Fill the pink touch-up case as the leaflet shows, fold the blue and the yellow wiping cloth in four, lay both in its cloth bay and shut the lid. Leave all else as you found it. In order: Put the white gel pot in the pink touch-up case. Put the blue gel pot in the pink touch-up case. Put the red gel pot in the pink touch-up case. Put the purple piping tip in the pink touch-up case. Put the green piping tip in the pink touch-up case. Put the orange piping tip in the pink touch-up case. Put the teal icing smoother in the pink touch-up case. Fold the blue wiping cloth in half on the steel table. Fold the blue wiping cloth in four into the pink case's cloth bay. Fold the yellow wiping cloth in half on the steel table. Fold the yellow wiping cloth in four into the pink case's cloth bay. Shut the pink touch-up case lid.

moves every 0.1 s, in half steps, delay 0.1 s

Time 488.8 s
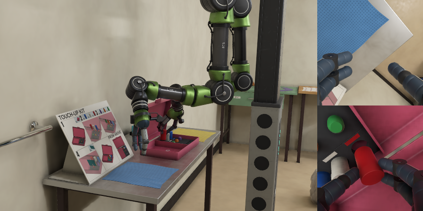C510 R509623750452587514428470438024t500479645i512520646m488521646e606554747 L485606604500600501534501406050t500534645i512467647m488467647e562554643

R500506500
R500510500501500497500
R500512500
R500512500501500497500
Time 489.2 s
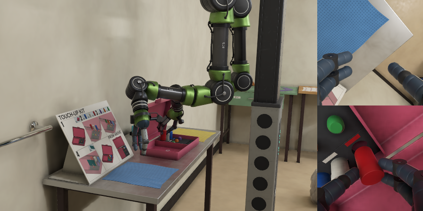C510 R509624750453587514427471438024t500479645i512520646m488521646e605554747 L485606604500600501534501406050t500534645i512467647m488467647e562554642

R500514500501500497500
R501514502
R503514501
R503516501
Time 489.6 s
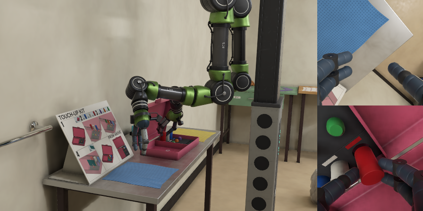C510 R508627750454588514427472438024t500479645i512520646m488521646e604554746 L485606604500600501534501406050t500534645i512467647m488467647e562554642

R503516501
R502516499
R502514499
R503514498
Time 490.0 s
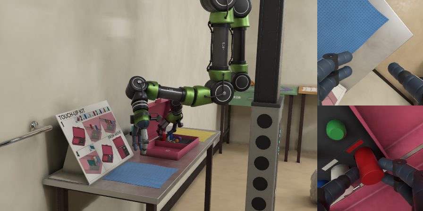C510 R509629750454588515427472438024t500479645i512520646m488521646e603554746 L485606604500600501534501406050t500534645i512467647m488467647e562554642

R503514501
R503512501
hold
R503498501
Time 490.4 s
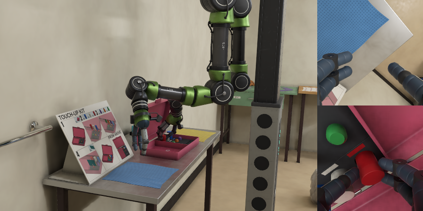C510 R508631750454588515427472438024t500479645i512520646m488521646e603554746 L485606604500600501534501406050t500534645i512467647m488467647e562554642

hold
hold
hold
hold
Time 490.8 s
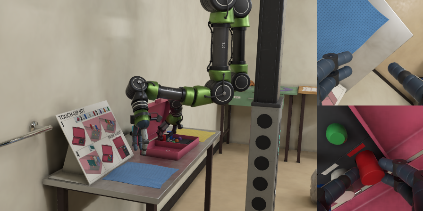C510 R509631750454588515427472438024t500479645i512520646m488521646e603554746 L485606604500600501534501406050t500534645i512467647m488467647e562554642

hold
R502500499m500492498
Rt500506498i500495498m500496499
Rt500499500i500501500m500501500
Rt500498500i500502500m500501500
Rt500497500i500502500m500502500
Ri500502500
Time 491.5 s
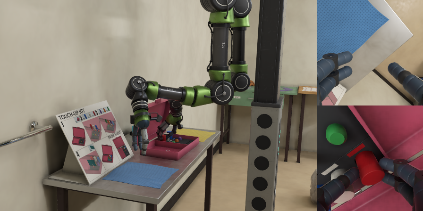C510 R509631750454588515427472438030t500475645i512522647m488524646e603554746 L485606604500600501534501406050t500534645i512467647m488467647e562554642

hold
R506482499
R510454497i500502500
R514436487500498500500
R514432480497494499500t500499500m500501500
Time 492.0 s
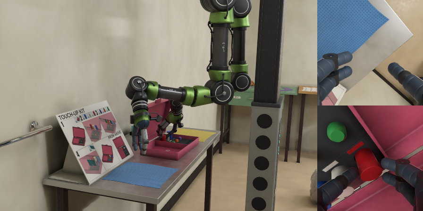C510 R509626749454588514427472437032t500475645i512524647m488524646e605554747 L485606604500600501534501406050t500534645i512467647m488467647e562554642

R512436470495490499500
R510440462494486497500
R510442455492480498500
R510440450491476496500
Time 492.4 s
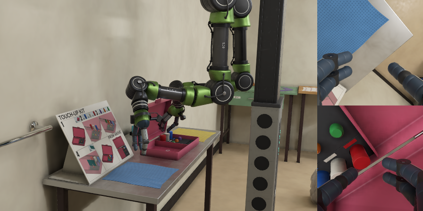C510 R511617744454589509431471434033t500474645i512525647m488525646e608553748 L485606604500600501534501406050t500534645i512467647m488467647e562554642

R511432440489470497500
R514422432487466498500
R516410421486458499500
R519398413482450501500
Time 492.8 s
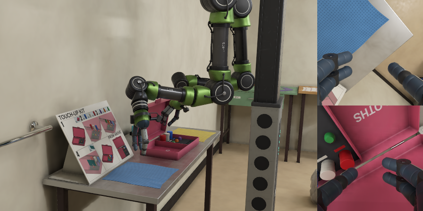C510 R513605734455589496443468425033t500474645i512525647m488525646e610553749 L485606604500600501534501406050t500534645i512467647m488467647e562554642

R512384410482442506500
R501374411484438512500
R478370427488436519500
R453372447493440527500
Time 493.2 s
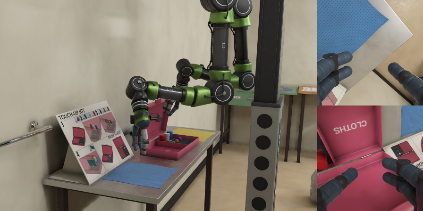C510 R513587720456586474470459414033t500474645i512525647m488525646e610553751 L485606604500600501534501406050t500534645i512467647m488467647e562554642

R426384472500446535500
R408400493506456538500
R393418516512462537500
R382434532520468535500
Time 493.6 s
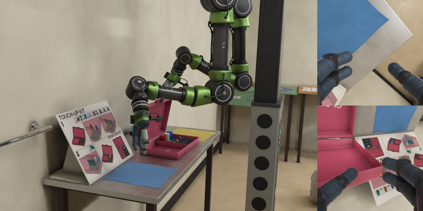C510 R500571716450578463501457410033t500474645i512525647m488525646e603554747 L485606604500600501534501406050t500534645i512467647m488467647e562554642

R374454546528472528500
R368476556534474519500
R370510560540472505500
R376544561545472490500
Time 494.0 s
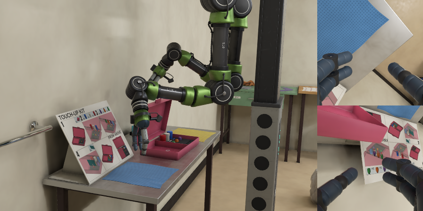C510 R480566724447578466520473406033t500474645i512525647m488525646e590554743 L485606604500600501534501406050t500534645i512467647m488467647e562554643

R390578557545472474500
R407608552544472460500
R429628549540476453500
R450640545535478449500
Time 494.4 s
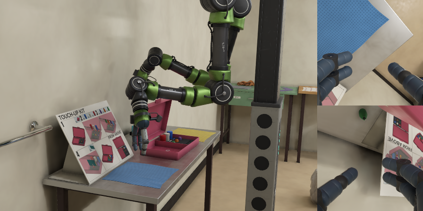C510 R464580732465591479532491406033t500474645i512525647m488525646e571551741 L485606604500600501534501406050t500534645i512467647m488467647e562554643

R473646546530482448500
R492648549524482446500
R511648551522484446500
R528646551518486448500
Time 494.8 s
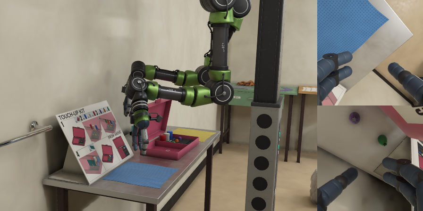C510 R461603739494599491539494408033t500474645i512525647m488525646e557546740 L485606604500600501534501406050t500534645i512467647m488467647e563554643

R541636550515488450500
R552622549511490456500
R547590537509492467500
R535554524504496479500
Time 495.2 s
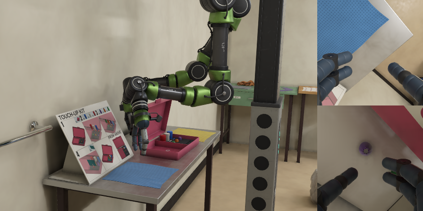C510 R467623747519598499543491410033t500474645i512525647m488525646e547540740 L485606604500600501534501406050t500534645i512467647m488467647e563554643

hold
hold
hold
hold
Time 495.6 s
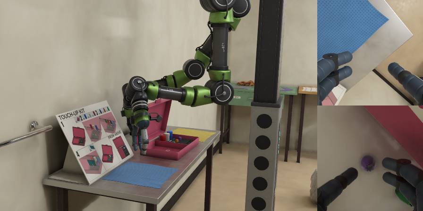C510 R470626748524597500543489410033t500474645i512525647m488525646e545539740 L485606604500600501534501406050t500534645i512467647m488467647e563554643

Rt500499500i500501500m500501500
Rt500493500i500507500m500507500
hold
hold
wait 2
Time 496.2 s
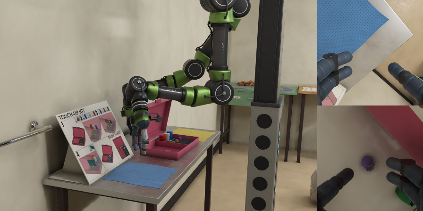C510 R470626748523597500543489410047t500467645i512532647m488532647e545539740 L485606604500600501534501406050t500534645i512467647m488467647e563554643

hold
R503512501
R503532501
R503550501501498502500
R503556501
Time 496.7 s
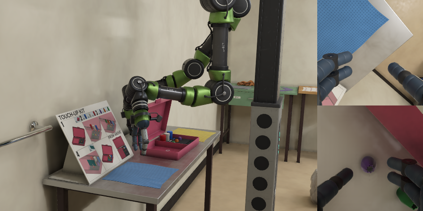C510 R470630748523597500543489410047t500467645i512532647m488532647e543538740 L485606604500600501534501406050t500534645i512467647m488467647e563554643

R503554501
R503544501
R504530500
R504516500
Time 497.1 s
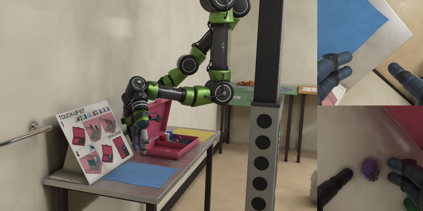C510 R470638748523597500544490411047t500467645i512532647m488532647e535532739 L485606604500600501534501406050t500534645i512467647m488467647e563554643

hold
hold
hold
hold
hold
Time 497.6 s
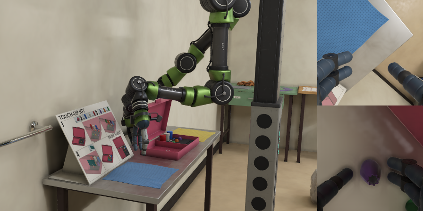C510 R470639748523597500544490411047t500467645i512532647m488532647e534531739 L485606604500600501534501406050t500534645i512467647m488467647e563554643

hold
R504498502
hold
hold
R505498501
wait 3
Ri500499500m500499500
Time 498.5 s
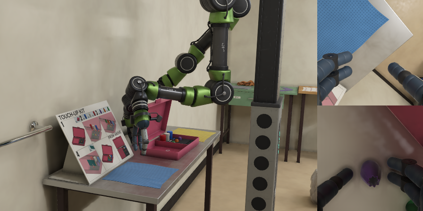C510 R470639748523597500544490411047t500467645i512532647m488532647e535531739 L485606604500600501534501406050t500534645i512467647m488467647e563554643

Rt500504500i500495500m500495500
hold
Rt500504500i500495500m500495500
Rt500504500i500495500m500495500
Rt500504500i500495500m500495500
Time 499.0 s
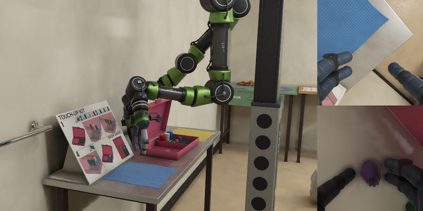C510 R470639748523597500544490411037t500472645i512526647m488526647e535531739 L485606604500600501534501406050t500534645i512467647m488467647e563554643

Rt500504500i500495500m500495500
Rt500504500i500495500m500495500
Rt500504500i500495500m500495500
Rt500504500i500495500m500495500
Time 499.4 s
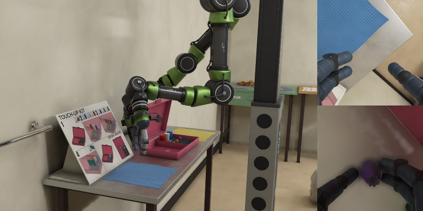C510 R470639748523597500544490411026t500477645i512520647m488520647e535531739 L485606604500600501534501406050t500534645i512467647m488467647e563554643

Rt500504500i500495500m500495500
Rt500501500i500495500m500495500
Rt500502499i500498499m500498499
Rt500507498i500495498m500495498
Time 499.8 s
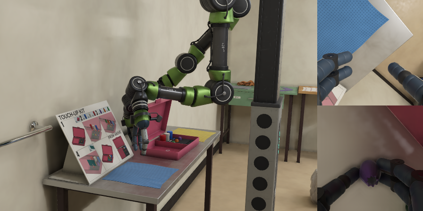C510 R470639748523597500544490411022t500478645i512517647m488517647e535531739 L485606604500600501534501406050t500534645i512467647m488467647e563554643

Rt500512496i500492497m500493497
R503496501t500513496i500491497m500491497
Ri500490497
R503478501m500490497
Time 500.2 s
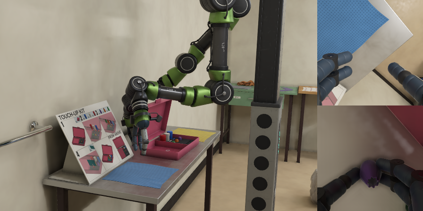C510 R470638748523597500544490411019t500480645i512516646m488516646e535532739 L485606604500600501534501406050t500534645i512467647m488467647e563554643

R503452501
R504422507
R504400514498502501500
R508384525497504502500
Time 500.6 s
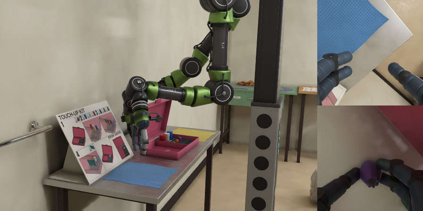C510 R469629749522597501544490411019t500480645i512516647m488516647e544539740 L485606604500600501534501406050t500534645i512467647m488467647e563554643

R511368535495504503500
R521356543495504503500
R531346549494504506500
R541342550493504508500
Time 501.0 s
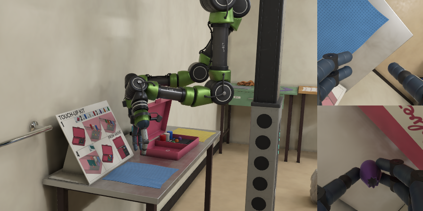C510 R471609755520598497542489410019t500480645i512516647m488516647e554544743 L485606604500600501534501406050t500534645i512467647m488467647e563554643

R551340551494504513500
R560340551496506516500
R569342550498508520500
R583352542499508522500
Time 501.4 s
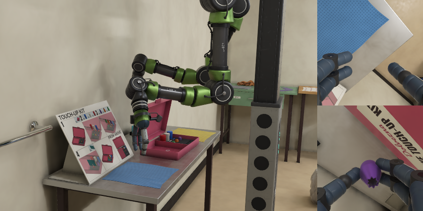C510 R479584762511599494540490409019t500480645i512516647m488516647e563548746 L485606604500600501534501406050t500534645i512467647m488467647e563554643

R601364534501510522500
R624394518502512515500
R642434498501512506500
R653480480499512494500
